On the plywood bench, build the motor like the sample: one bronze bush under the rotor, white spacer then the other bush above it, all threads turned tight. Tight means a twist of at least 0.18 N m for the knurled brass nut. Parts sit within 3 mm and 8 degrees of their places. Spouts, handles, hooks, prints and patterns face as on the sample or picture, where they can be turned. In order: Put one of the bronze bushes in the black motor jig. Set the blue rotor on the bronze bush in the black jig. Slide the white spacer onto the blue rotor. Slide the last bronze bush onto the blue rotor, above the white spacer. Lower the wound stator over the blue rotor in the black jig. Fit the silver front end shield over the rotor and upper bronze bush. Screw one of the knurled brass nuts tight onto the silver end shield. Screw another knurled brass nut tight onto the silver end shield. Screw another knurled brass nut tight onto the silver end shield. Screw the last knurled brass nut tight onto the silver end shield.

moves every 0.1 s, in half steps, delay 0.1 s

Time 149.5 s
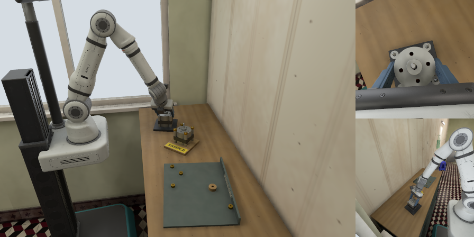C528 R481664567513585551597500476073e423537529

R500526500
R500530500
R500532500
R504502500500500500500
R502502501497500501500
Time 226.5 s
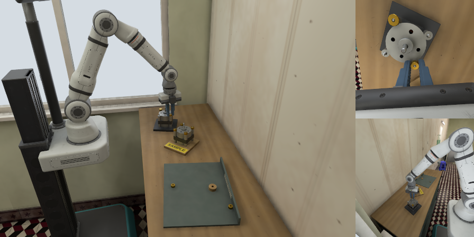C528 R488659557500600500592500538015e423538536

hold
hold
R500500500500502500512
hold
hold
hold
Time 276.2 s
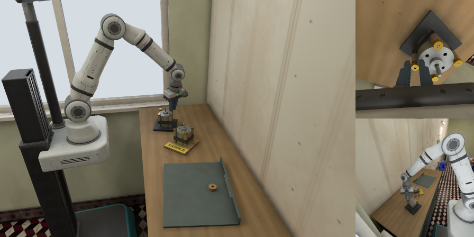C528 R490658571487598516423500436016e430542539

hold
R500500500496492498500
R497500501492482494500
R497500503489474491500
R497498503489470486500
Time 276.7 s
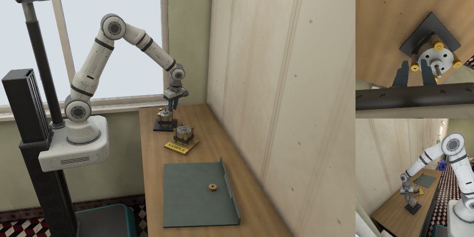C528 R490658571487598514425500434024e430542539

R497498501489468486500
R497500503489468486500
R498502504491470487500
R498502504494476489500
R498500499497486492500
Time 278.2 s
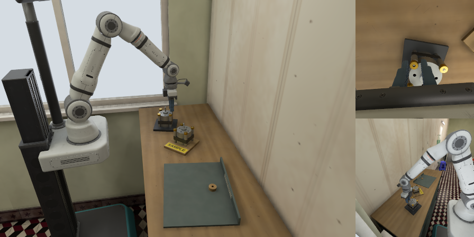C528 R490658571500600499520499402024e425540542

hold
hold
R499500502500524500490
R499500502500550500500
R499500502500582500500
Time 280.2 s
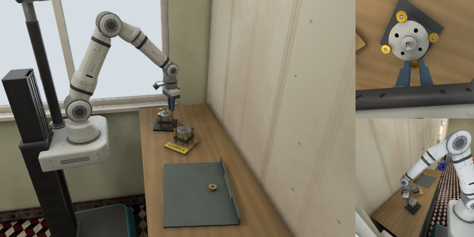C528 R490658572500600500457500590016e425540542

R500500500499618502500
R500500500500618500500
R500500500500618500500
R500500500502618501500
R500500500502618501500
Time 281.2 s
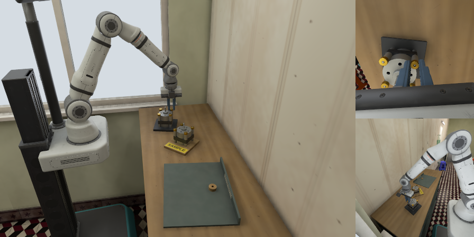C528 R489658572500600500600500500016e425540542

R500500500502618501500
R500500500500606500507
R500500500500548500500
R500500500500482500500
R501500498500424500500
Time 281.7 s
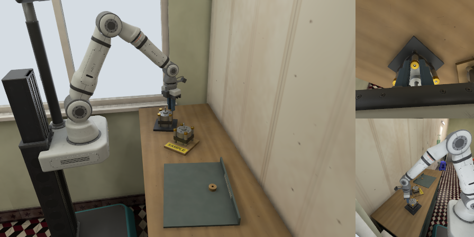C528 R489658572500600500566500425022e425540542

R500498500498394499500
R500498500498382499500
R500500500500380500500
R500500500500378500500
R500500500500378500500
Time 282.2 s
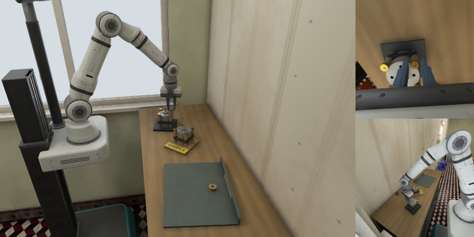C528 R490658572500600500599500488023e425540542

R500498500501378498500
R500500500500378500500
R500500500500378500500
R500500500498378499500
R500500500501378498500
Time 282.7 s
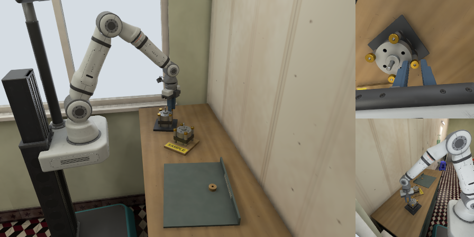C528 R490658572500600500551500586023e425540542

R498498499501378498500
R500500500500380500500
R500500500498380499500
R500500500498378499500
R500498500501378498500
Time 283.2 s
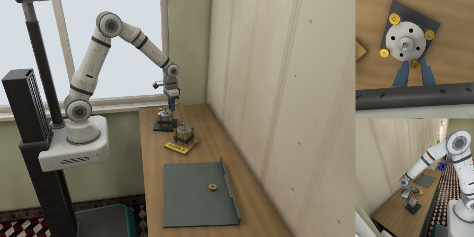C528 R490658572500600500451500587023e425540542

R500498500501378498500
R500500500500378500500
R500500500498378499500
R500500500498378499500
R498500499501378498500
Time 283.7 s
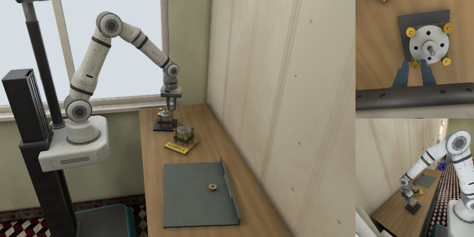C528 R490658572500600500400500501023e425540542

R498500499501378498500
R500500500500380500500
R500500500498380499500
R500500500500378500500
R500498500501386498500
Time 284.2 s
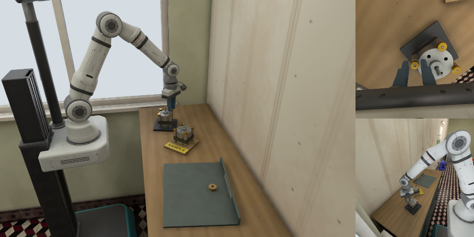C528 R490658572500600500449500414023e425540542

R500498500501424498500
hold
R500500500500494500500
hold
hold
R500500500500524500491
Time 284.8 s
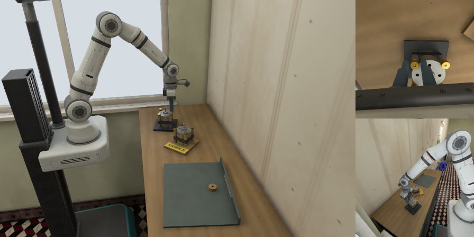C528 R490658572500600500501500400023e425540542

R500500500500552500500
R500500500500584500500
R498500499499606502500
R498500499501618503500
R500500500502620501500
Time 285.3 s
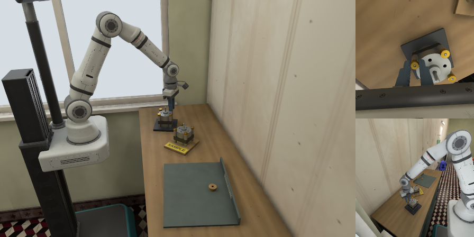C528 R490658572500600500452500412017e425540542

R500500500500620500496
R500500500499622502500
R500500500499622502500
R500500500500622500500
R502500501500622500500
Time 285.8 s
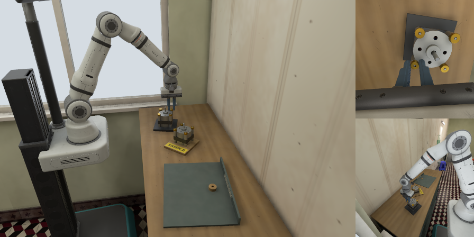C528 R489658572500600500400500497016e425540542

R502500501502622501500
R502500501502622501500
R502500501502622501500
R502500501500622500500
R502500501500620500500
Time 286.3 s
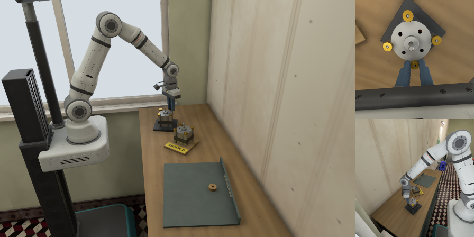C528 R489658572500600500447500585016e425540542

R502500501500620500500
R503500499500622500500
R503500499502622501500
R503502499502622501500
R503502499500622500500
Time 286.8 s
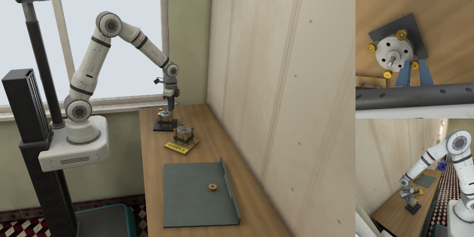C528 R489658572500600500547500588016e425540542

R503502499500622500500
R501502498500622500500
R501502498500622500500
R501502498499620502500
R501502498499620502500
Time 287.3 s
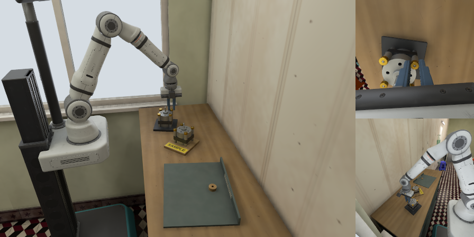C528 R489658572500600500600500503016e425540542

R501502498499622502500
R501502498500612500510
R501502498500552500507
R499502497500482500500
R500500500500424500500
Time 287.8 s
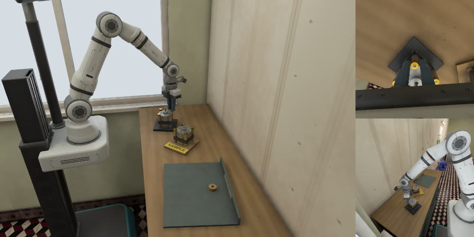C528 R490659572500600500566500425024e425540542

R500498500500396500500
R500498500501382498500
R500500500501378498500
R498500499501378498500
R500500500498378499500
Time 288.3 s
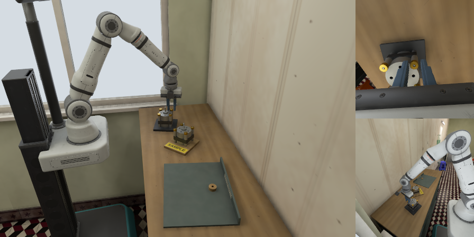C528 R490659572500600500600500500023e425540542

R500500500498378499500
R500500500498378499500
R500500500500378500500
R500498500500378500500
R500498500500380500500
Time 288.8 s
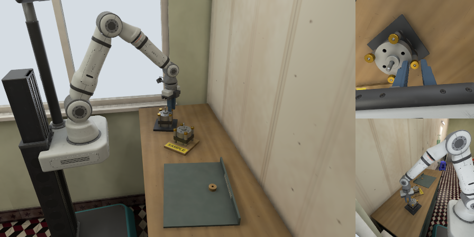C528 R490659572500600500550500587023e425540542

R500498500501380498500
R500500500501378498500
R500500500500378500500
R498500499498378499500
R500500500498378499500
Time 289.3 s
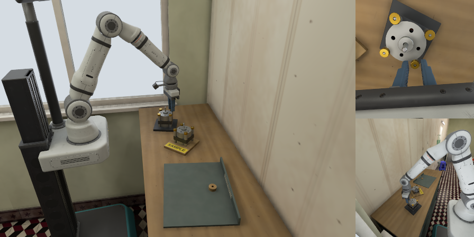C528 R490659572500600501460499592023e425540542

R498500499499378497500
R500500500500378500500
R500500500500378500500
R500500500500380500500
R500500500501380498500
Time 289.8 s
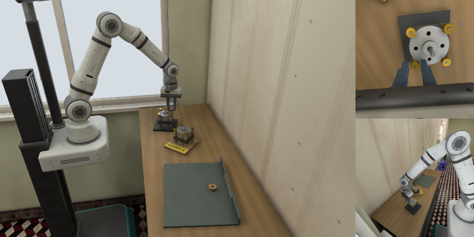C528 R490659572500600500400500500023e425540542

R500498500501378498500
R500498500501378498500
R500500500498378499500
R500500500498378499500
R500500500500386500500
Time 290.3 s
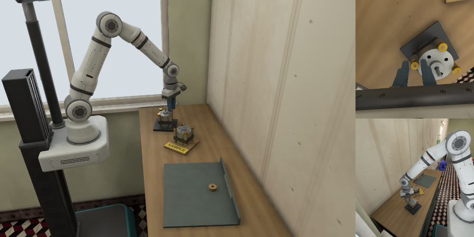C528 R490659572500600500449500414023e425540542

R500500500501426498500
R498500499501468498500
hold
hold
hold
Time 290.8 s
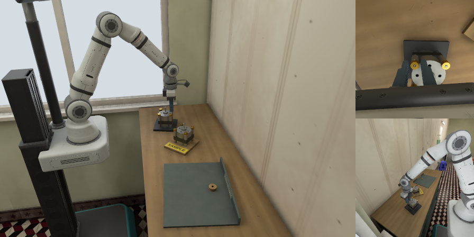C528 R489659572500600500502500400023e425540542

R500500500499524502490
R500498500499550502500
R500498500500580500500
R500498500500600500500
R500500500500610500500
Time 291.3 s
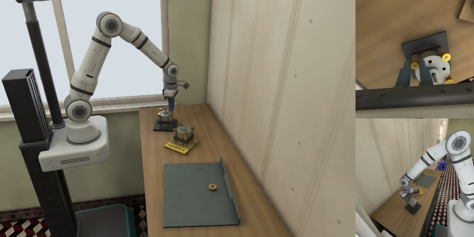C528 R490659572500600500463500407016e425540543

R500500500502612501500
R500500500502612501500
R500500500500614500500
R500500500499614502500
R500500500500614500500
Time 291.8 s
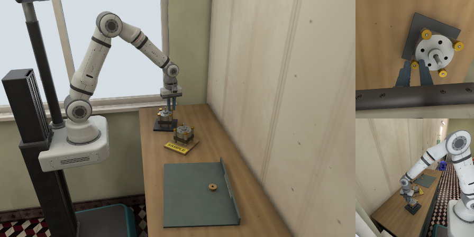C528 R490659572500600500403500477016e425540542

R500500500502612501500
R500500500500612500500
R500500500501612503500
R500500500499614502500
R502500501500614500500
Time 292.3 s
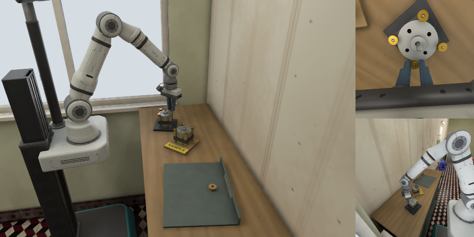C528 R489659572500600500426500568016e425540542

R502498501500612500500
R502498501502612501500
R502498501502614501500
R502498501500614500500
R503498499500614500500
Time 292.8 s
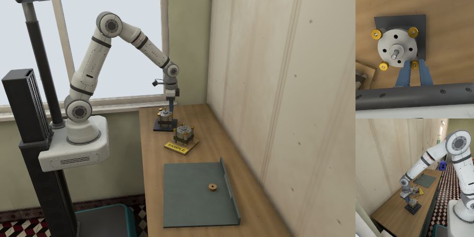C528 R489659572500600500505500600016e425540542

R503498499500612500500
R501498498500612500500
R501498498500612500500
R501498498500614500500
R501498498500614500500
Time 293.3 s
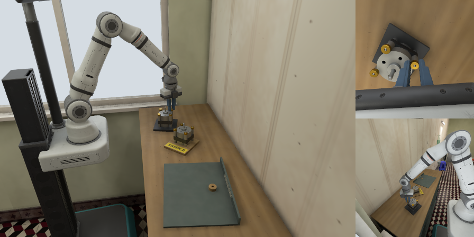C528 R489659572500600500590500544016e425540543

R501498498500614500500
R501498498500612500500
R501498498500612500500
R501498498500612500500
R501498498500602500507
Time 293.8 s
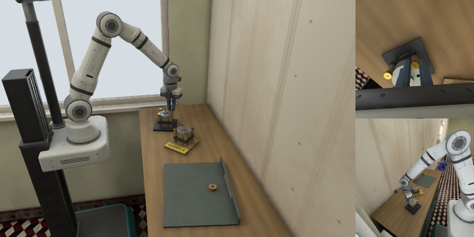C528 R490659572500600500587500451016e425540542

R501498498500548500500
R500498500500482500500
R500500500500424500500
R499500502500394500500
R500500500500382500500
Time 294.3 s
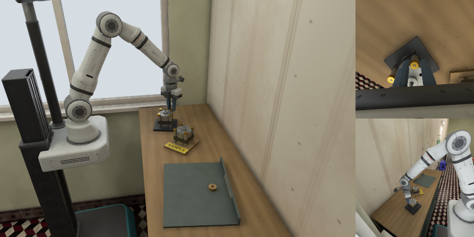C528 R490659572500600500587500450023e425540542

R498500499501378498500
R498500499501378498500
R500500500498378499500
R500500500498378499500
R500500500500378500500
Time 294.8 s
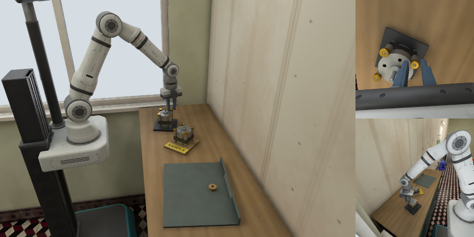C528 R490659572500600500587500549023e425540542

R500498500500380500500
R500498500500380500500
R500500500501378498500
R500500500501378498500
R498500499499378497500
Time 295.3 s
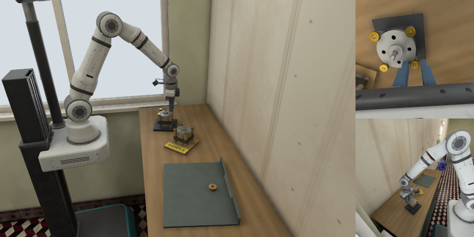C528 R490659572500600501501499600023e425540542

R500500500498378499500
R500500500498378499500
R500500500500378500500
R500500500500378500500
R500498500500378500500
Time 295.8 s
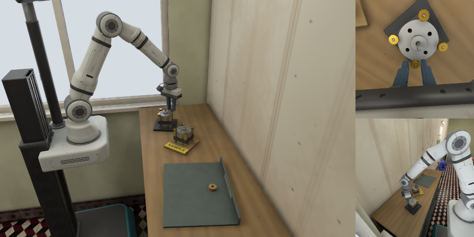C528 R490659572500600500414500551023e425540542

R500498500499378497500
R500498500501380498500
R498500499500380500500
R501500498500378500500
R500500500499378497500
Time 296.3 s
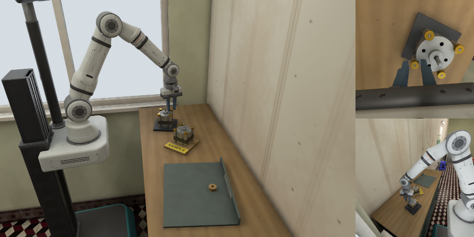C528 R490659572499600500413500451023e425540542

R500500500499378497500
R498500499500378500500
R500500500500386500500
R500500500500426500500
R500498500501468498500
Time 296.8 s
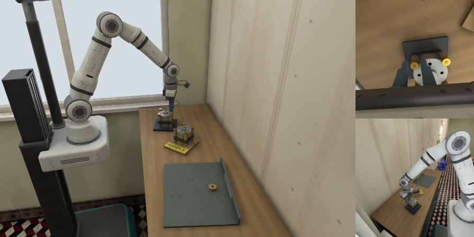C528 R490659572500600500495500400023e425540542

hold
R500500500500500500500
hold
hold
R500500500500524500491
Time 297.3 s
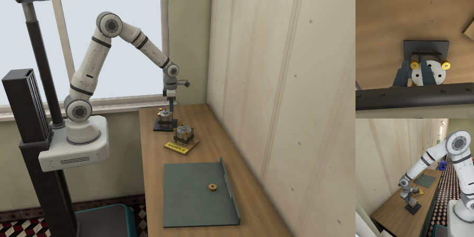C528 R490659572500600500501500400023e425540542

R500500500500550500500
R500500500500580500500
R500498500500600500500
R500498500500610500500
R500498500502612501496
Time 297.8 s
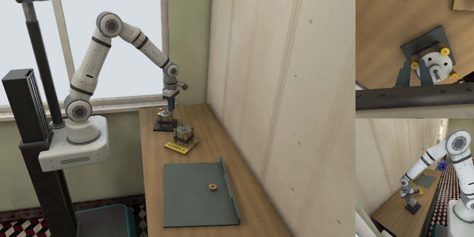C528 R490659572500600500446500416016e425540543

R500498500502612501500
R500498500502614501500
R500498500499614502500
R500498500499612502500
R500498500500612500500
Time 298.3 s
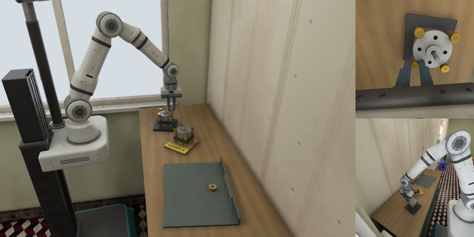C528 R489659572500600500400500497016e425540542

R500498500500612500500
R500498500502614501500
R502498501502614501500
R502498501502614501500
R502498501499612502500
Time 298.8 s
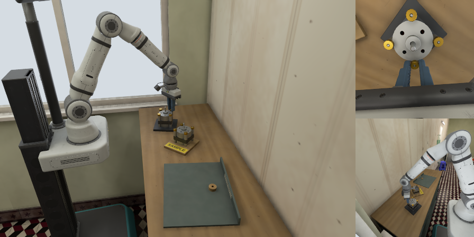C528 R489659572500600500441500581016e425540542

R502498501500612500500
R502498501500612500500
R502498501500614500500
R502498501502614501500
R502498501500612500500
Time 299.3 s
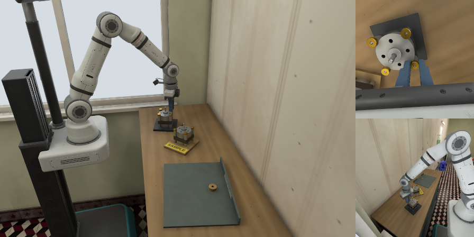C528 R489659572500600500534500594016e425540543

R500498500500612500500
R500498500500612500500
R500498500500614500500
R500498500500614500500
R500498500500614500500
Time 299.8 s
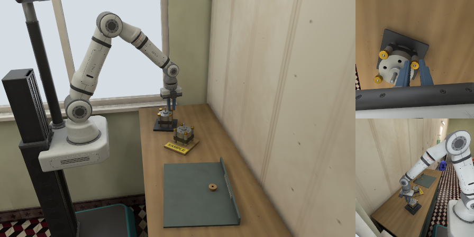C528 R489659572500600500597500525016e425540543

R500498500500612500500
R500498500500612500500
R500498500502612501500
R500498500502602501510
R500498500500548500507
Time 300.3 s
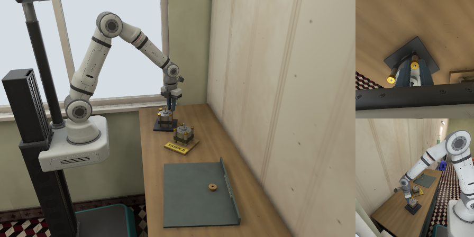C528 R490659572500600500576500435016e425540543

R500498500500482500500
R500498500500428500500
R501500498500402500500
R500500500498390499500
R498500499500388500500
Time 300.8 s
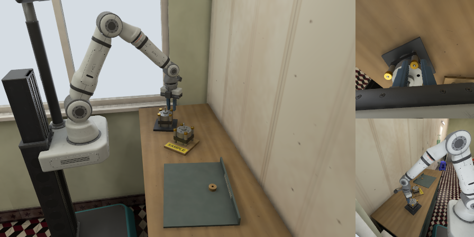C528 R490659572500600500594500465023e425540542

R498500499500388500500
R500500500501390498500
R500500500501390498500
R500500500500390500500
R500500500500388500500
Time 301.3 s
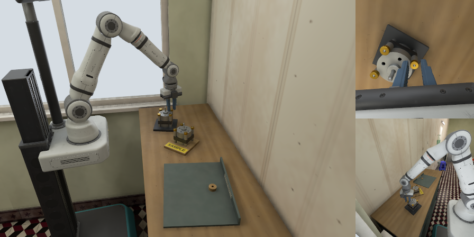C528 R490659572500600500587499549023e425540542

R500500500500396500500
R500498500500430500500
hold
R500500500
hold
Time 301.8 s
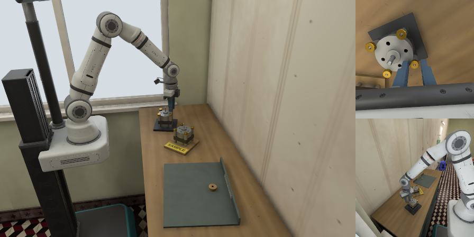C528 R490659572500600500536500593023e425540542

hold
R500498500500524500477
R500500500500546500500
R500500500500560500500
R498500499500560500500
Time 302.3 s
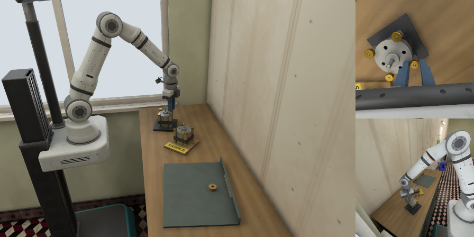C528 R490659572500600500550500587021e425540542

R499500502500560500500
R499500502500560500500
R499500502500560500500
R499500502500560500500
R499500502500560500500
